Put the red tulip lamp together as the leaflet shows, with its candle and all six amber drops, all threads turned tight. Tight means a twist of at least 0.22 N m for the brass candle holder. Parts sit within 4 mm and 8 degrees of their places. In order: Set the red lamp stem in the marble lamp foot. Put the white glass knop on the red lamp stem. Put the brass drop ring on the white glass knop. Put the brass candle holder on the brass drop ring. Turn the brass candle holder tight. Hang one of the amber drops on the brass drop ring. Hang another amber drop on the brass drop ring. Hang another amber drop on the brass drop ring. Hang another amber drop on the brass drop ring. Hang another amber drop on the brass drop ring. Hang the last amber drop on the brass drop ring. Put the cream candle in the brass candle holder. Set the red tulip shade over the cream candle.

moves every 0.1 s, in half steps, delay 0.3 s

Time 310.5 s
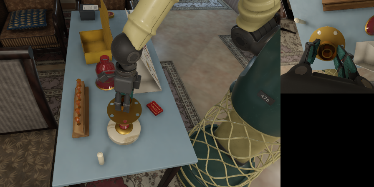C550 R495633353498600499523501597053e562483389

R502500501501546498500
R502500501501538498500
R502500501500532500500
R500502500500524500500
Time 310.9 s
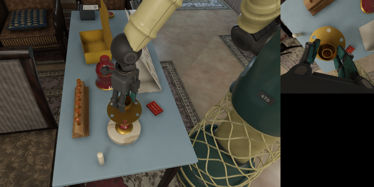C550 R495633353499600500561501580053e567484379

R500502500500514500500
R500502500500508500500
R500502500500506500500
R500502500500506500500
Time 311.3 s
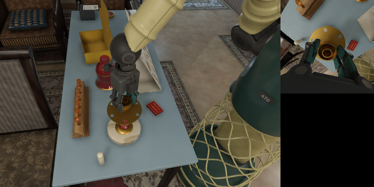C550 R495633353499600500575501566053e569485374

R502502501500506500500
hold
R500502500500504500500
hold
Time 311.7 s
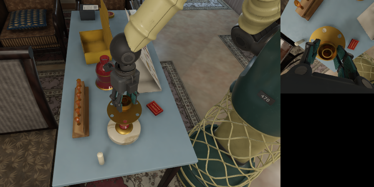C550 R495633353499600500577501563053e569485373

hold
R500502500500502500515
hold
hold
hold
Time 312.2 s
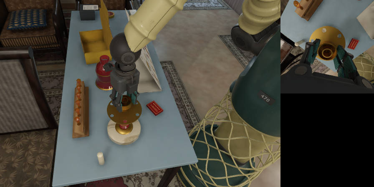C550 R495633353499600500578501562052e570485373

hold
hold
R502490501
R501472498
R495456497500490500500
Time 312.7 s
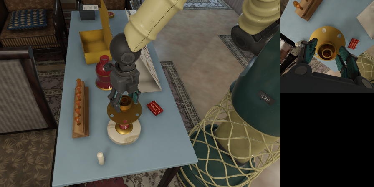C550 R495633353499600500579501562068e570485372

R484448497500474500500
R468458497501456498500
R448476497501440498500
R436494493501430498500
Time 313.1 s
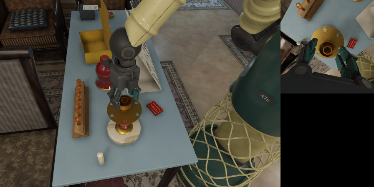C550 R495627352499600500577501564068e573483374

R436506493501426498500
R443514494501424498500
R446518496500424500500
R452524494500424500500
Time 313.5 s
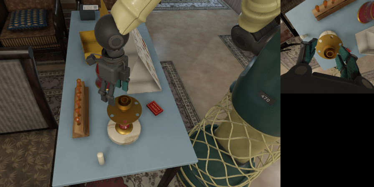C550 R485621352500600500544500590068e566482384

R455530496500426500500
R458534495500426500500
R461536494500426500500
R462538495500426500500e439540548
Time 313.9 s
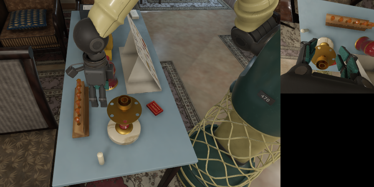C550 R473624351501600501488499599068e550488395

R462538497500424500500
R461538498500424500500
R460540496500426500500
R459542493498426499500
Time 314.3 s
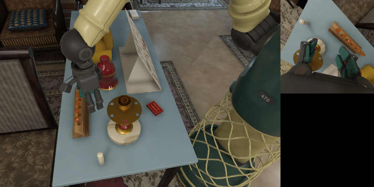C550 R464631350501600502437499578068e536497404

R460544496498428499500
R461544498500434500500
R463542498499442502500
R473538496499454502500
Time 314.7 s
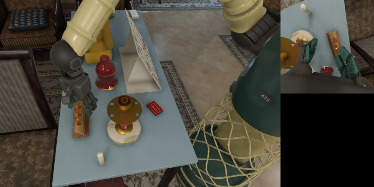C550 R455639349500600502405500532068e523509412

R481532497500466500500
R489524499500480500500
hold
R503504499499498502500
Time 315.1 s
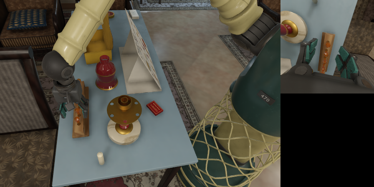C550 R447648349500600502401500489068e514520417

R503500499
R501500498500500500500
hold
hold
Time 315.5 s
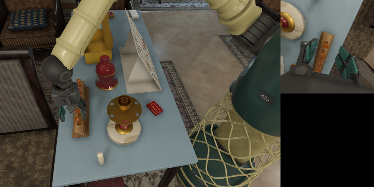C550 R446651349499600502402500479068e512523417

R505512503498500499470
R509522504e496508513
R507532504
R504534502
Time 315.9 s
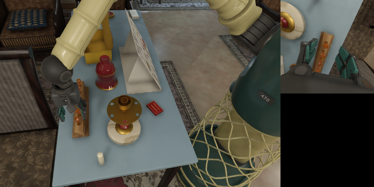C550 R446651348499600502402500479068e512523417

R502530501
R500522500
R500512500
hold
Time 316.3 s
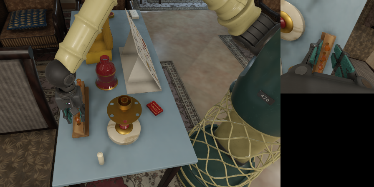C550 R447657349500600501402500479038e510526418

hold
hold
R503500499500500500462
hold
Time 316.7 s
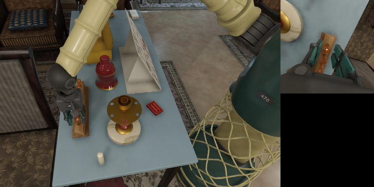C550 R447660349500600501402500479038e510527417

R500502500
hold
hold
hold
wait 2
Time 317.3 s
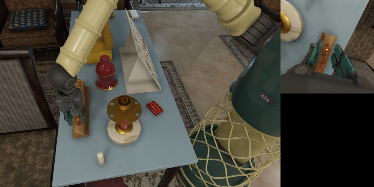C550 R447659349500600501402500479038e510527417

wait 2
R501490498
R501470498
R504444497500498500500
R506424496500496500500
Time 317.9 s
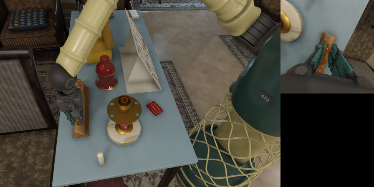C550 R447659349500600501402500479017e510527417

R523412485500488500500
R551408465500476500500e537448520
R576414450501466498500
R589422446501458498500
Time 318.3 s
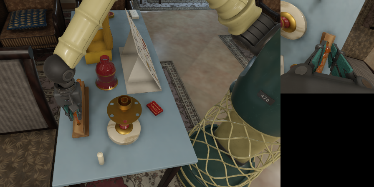C550 R447649349500600500403500478017e513521419

R603434446501454498500
R610442449501452498500
R618452460501452498500e532464520
R623458472499450497500
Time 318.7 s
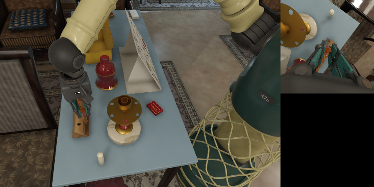C550 R462630340499600500410500456017e521511422

R622468498499452497500
R612480531501456498500
R593492555501464498500
R562504569499472497500
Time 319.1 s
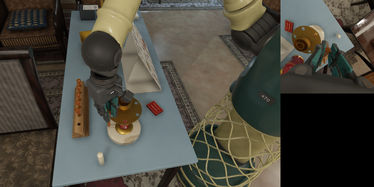C550 R486619331499600501432500427017e529502425

R534516566499480497500e505510576
R516524548501486498500e497516552
R507522526503492499500e497510525
R503512508e498504508
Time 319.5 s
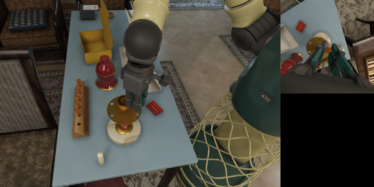C550 R506616341499600500454499411017e535498439

Re501498503
hold
hold
hold
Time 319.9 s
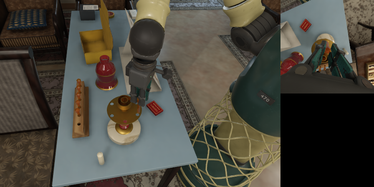C550 R508620347499600501461500408017e534500446

R500512500
R500524500
R500534500
R500542500
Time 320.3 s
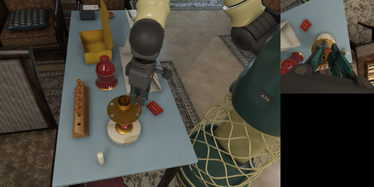C550 R508620347500600501460500408017e534500446

R501548498497498501500
R503552499
R502552501500500500500
R500548500
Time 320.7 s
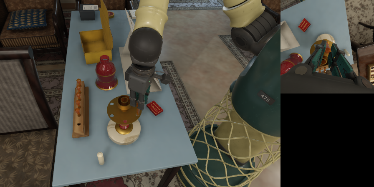C550 R508626348500600501460501408017e532502443

R503538499
R502526501
R500516500
R500510500
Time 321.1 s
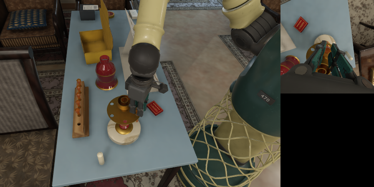C550 R508637347500600500461500408017e528504438

R500508500
R503506499
hold
R500506500
